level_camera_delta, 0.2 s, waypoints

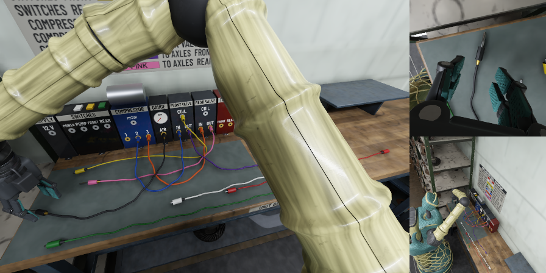R -450 430 252, -8 100 3, 24 -1 97, 56. Head -4 39. Camera 499, 0 62 78, 100 0 0

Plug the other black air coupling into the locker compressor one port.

R497511497500494501500
